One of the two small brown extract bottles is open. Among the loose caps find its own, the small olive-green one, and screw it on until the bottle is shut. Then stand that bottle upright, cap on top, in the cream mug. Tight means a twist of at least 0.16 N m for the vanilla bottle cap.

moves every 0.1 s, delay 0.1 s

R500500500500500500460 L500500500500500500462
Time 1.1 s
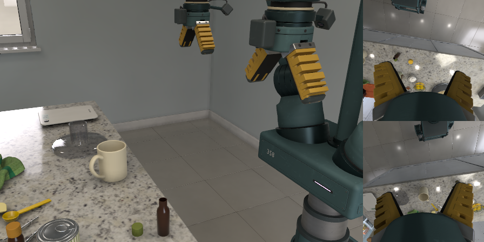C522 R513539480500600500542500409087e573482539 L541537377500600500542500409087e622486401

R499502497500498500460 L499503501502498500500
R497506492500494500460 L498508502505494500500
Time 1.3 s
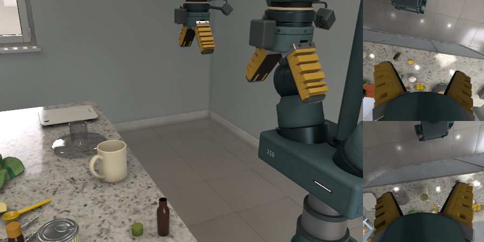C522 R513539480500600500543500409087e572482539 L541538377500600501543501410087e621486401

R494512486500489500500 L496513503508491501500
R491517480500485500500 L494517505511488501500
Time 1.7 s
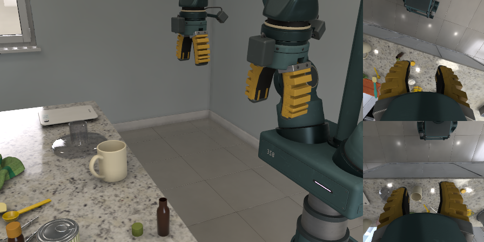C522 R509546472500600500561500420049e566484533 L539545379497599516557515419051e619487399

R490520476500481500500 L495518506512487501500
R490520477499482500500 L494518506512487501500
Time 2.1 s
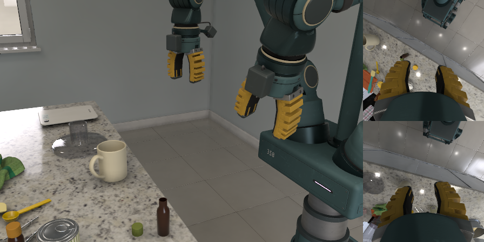C522 R505555461501600500581499441043e557486525 L536553382491594532571529436051e617489397

R490520476500481501500 L494519506513487501500
R491520476500482500500 L495519506513487501500
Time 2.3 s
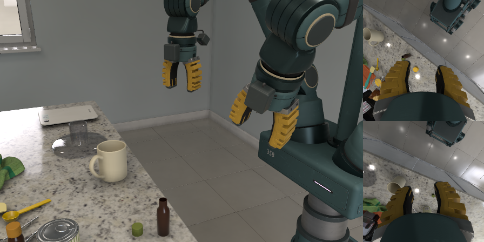C522 R503559456500600500588500453043e552489521 L535557383487591540577535447051e616490395

R490520476500482500500 L494518506512487501500
R489520476499481500500 L494518506512487502500
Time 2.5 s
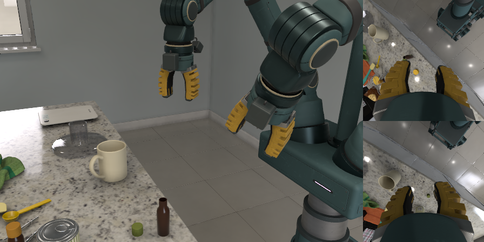C522 R501564451500600501594500465043e548491516 L534561384482587547582540458051e615491394

R490520477499481500500 L494519506512486502500
R490520477500482501500 L495519506512486501500
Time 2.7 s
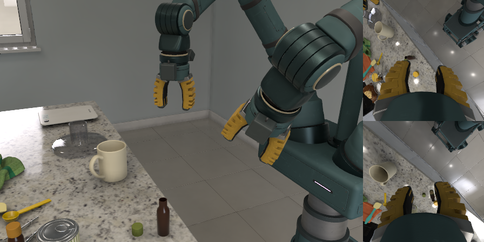C522 R498568446501600500598499479043e544494512 L532565386476582552585544470051e615492392

R490520476500481501500 L495519506512487501500
R490520475500481500500 L494518505513487501500
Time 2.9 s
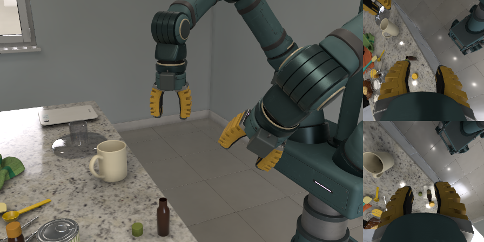C522 R496572440500600500600500494043e540498508 L531569387470577557587547483051e614493391

R490520476500481500500 L494518505513487501500
R490520477499482500500 L494518506512487501500
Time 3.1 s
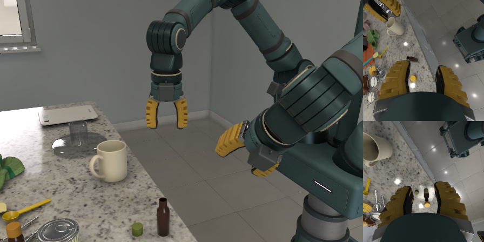C522 R494577435500600501600500508043e536502503 L530573388463570561588548497051e613495388

R490520477499482500500 L494518506512487501500
R490521476500481500500 L494519506512487501500
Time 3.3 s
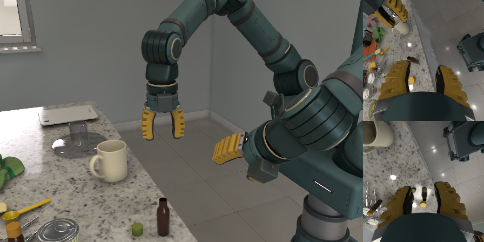C522 R492581430501600500598500522043e533506499 L528577390457565563587549510051e612496386

R489522476500481501500 L494519505512486501500
R489522476500482501500 L495519506512486501500
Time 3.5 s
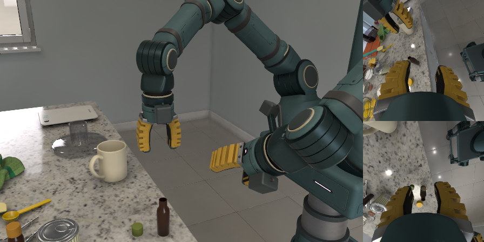C522 R489586425500600500593500536043e530512494 L527582391450558564585547523051e611498384

R490523476499482500500 L495518507512487502500
R490525475499481500500 L494518506512487502500
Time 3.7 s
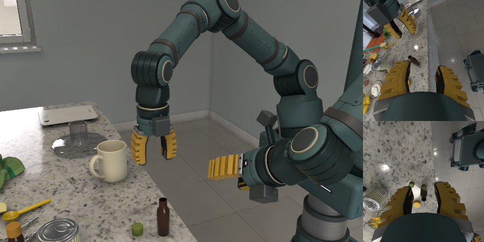C522 R487591419500600500587500548043e527518489 L526585392443552564581546536051e610501381

R489528474500481500500 L494518505512487501500
R489530473500482500500 L494519505512487501500
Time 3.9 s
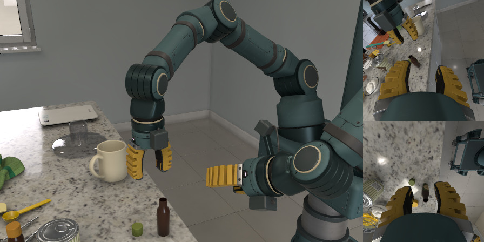C522 R485597414501600500580499560043e525524484 L524589393436546562577543547051e609504379

R489530474500483501500 L494519506513486501500
R490528477499484501500 L494518506513486501500
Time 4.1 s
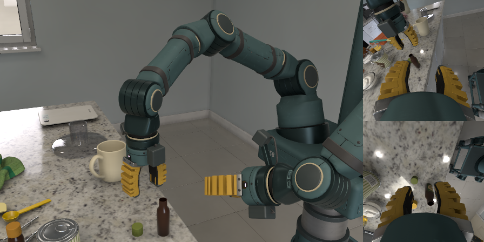C522 R482604408500600501571499570043e524533478 L523594395430539559571538559051e608507375

R493520484499488501500 L496514504509490501500
R496511492500494500500 L498508502505494500500
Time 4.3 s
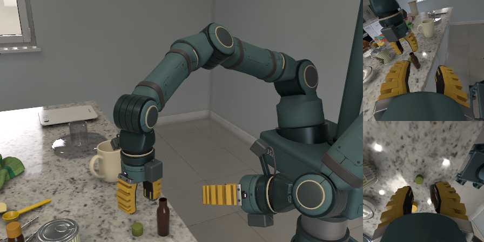C522 R481609404500600500564500577043e523539474 L522597396425535556566534568051e607511373

R499504497500498500500 L499503501502497500500
R500501499 L500502501501499500500
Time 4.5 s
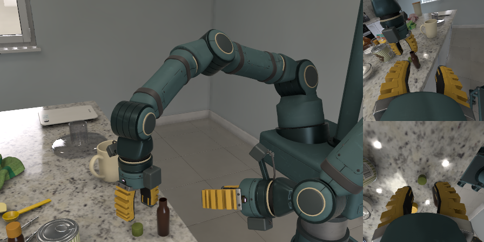C522 R480610403500600500562499578043e523540473 L522598396423534555564532570051e607512372

R499500499 L500502501501499500500
hold
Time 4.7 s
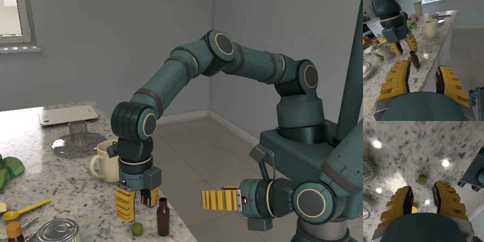C522 R480610403500600500562500578043e523540473 L522598396423533554563532571051e607512372

R500501500500499500500
L500500500
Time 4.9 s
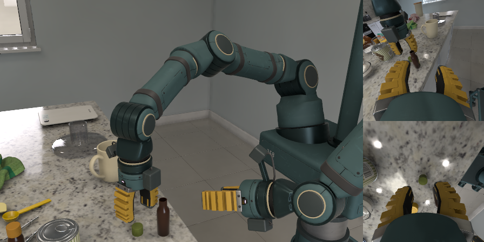C522 R480610403500600500562500579043e523541473 L522598396423533554563532571051e607512372

hold
hold
R500505500 L500501500501499500500
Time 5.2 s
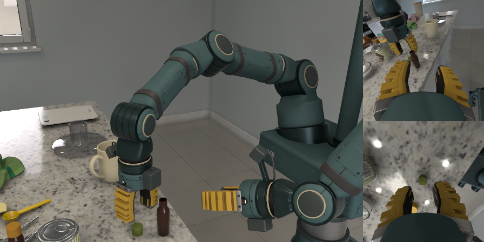C522 R480610403500600500562500579043e523541473 L522598396423533554563532571051e607512372

R500511500
R499520500 L499502500502498501500
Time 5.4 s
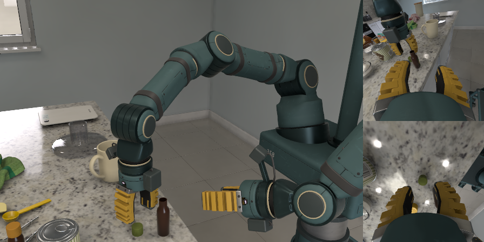C522 R480612403500600500562500579043e523542472 L522599396422533554563531571051e607512371

R498525500 L498502500503497501500
R498522501 L499503500504496500500
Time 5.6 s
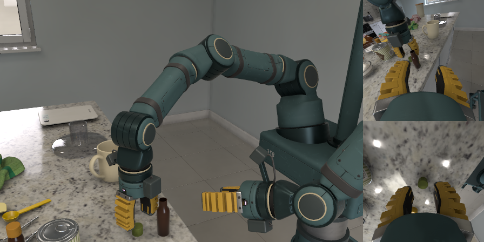C522 R480617403500600500562500579043e523545472 L521599396421531553561530574051e607513371

R499515501500500500460 L499503501504496500500
R500507500500500500460 L499503501504496500500
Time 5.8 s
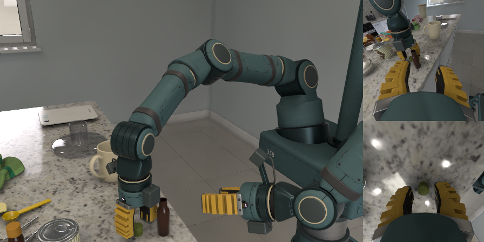C522 R479621403500600500562500579043e522547471 L521600396419529551558528576051e606514370

R500502500500500500460 L499503500504495500500
L499504499504495501500
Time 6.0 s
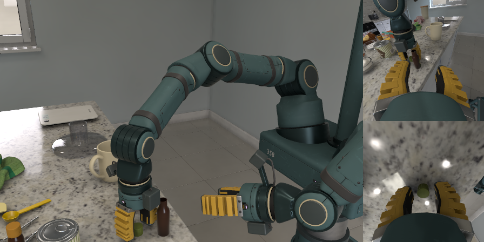C522 R479622403500600500562500579042e522547471 L521600396418528549556525579051e606515369

R500500500500500500460 L499504500504496501500
R501500500500500500477 L499503501504496500500
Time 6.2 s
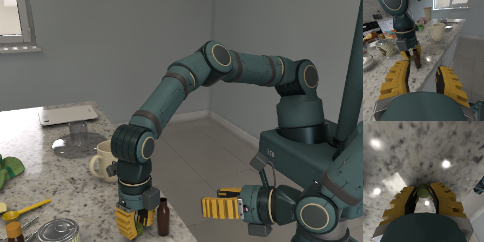C522 R479621403500600500562500579019e522547471 L521601396416526547553523582051e606517368

L499503500504495500500
L499503500504495500500
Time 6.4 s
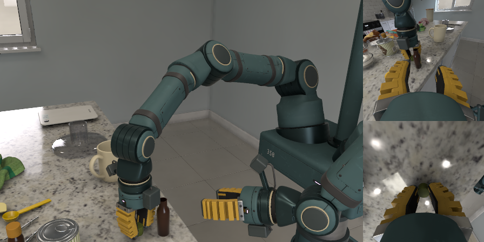C522 R480621403500600500562500579018e522546472 L521602396414524545550521584051e606518368

R500502500500500500500 L499503500504496500500
L499504500504496501500
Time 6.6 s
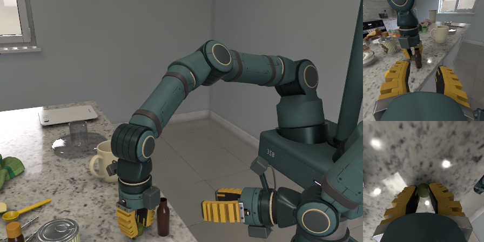C522 R480621403500600500562500579017e522546472 L520603396413523543547518586051e605519367

R500501500 L499504500504496501500
R500496500500496500500 L498504500504496500500
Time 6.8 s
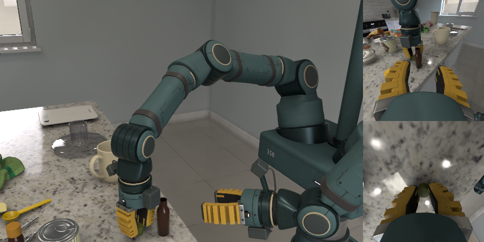C522 R480621403500600500562500579017e522546472 L520603396411521541544516588051e605520366

R501489500500492500500 L498503501504495500500
R502480500500488500500 L498503501504495500500
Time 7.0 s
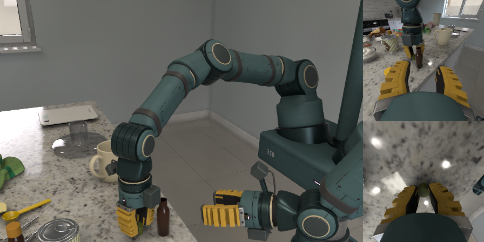C522 R480619403500600500557500582017e522545472 L520604396410520538541513590051e604521366

R502474500500484500500 L498504500504496500500
R502473499500482500500 L498504500504496500500
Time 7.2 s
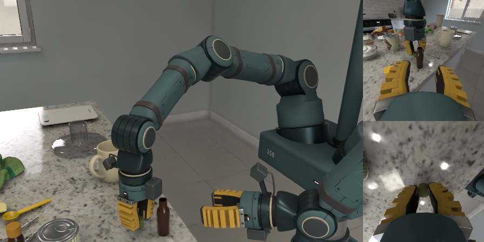C522 R480614403500600500547500588017e522542473 L519605396409519536538510592051e604523365

R502472499500481500500 L497504501504496501500
R502474500500482500500 L497505502503496501500
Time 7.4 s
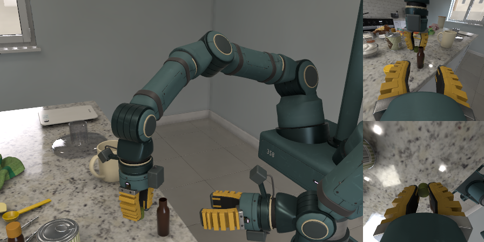C522 R481608403500600500534500594017e523540474 L519606397407517534536508593051e603524365

R503475500500482500500 L496505501504495500500
R504479501500483500500 L495505501504496500500
